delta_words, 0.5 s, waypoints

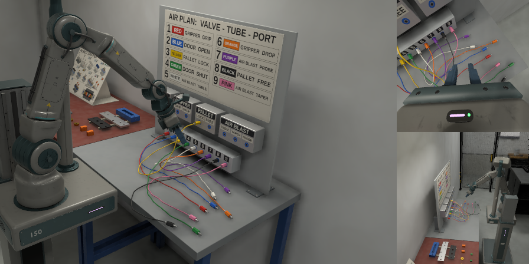R -13 599 1307, 49 86 13, 25 1 -97, 26. Base. Camera 1686, 3 40 92, 100 -8 0

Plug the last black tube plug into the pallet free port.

R left 16 down 47 near 140 cw 23 B500500500
